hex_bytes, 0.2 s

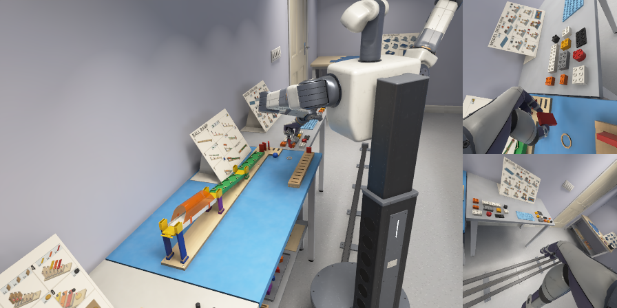R 809 509 1730, 0 100 0, -33 0 94, 96, tips 15 -12 123, 21 106 124, 4 106 125, -13 107 122, -28 104 102. L 266 754 1752, -32 94 -13, 36 0 -93, 13, tips 15 -27 124, 15 -66 126, 7 -44 63, -10 -41 57, -21 -41 51. Base. Camera 842, -4 42 91, 100 9 0

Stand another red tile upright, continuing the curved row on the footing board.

80080080080080080000080080080080080080080080080080080080080080080073E6BF84D8F07FDA8CFFF800800800800800800800800800800800800800800800800800800
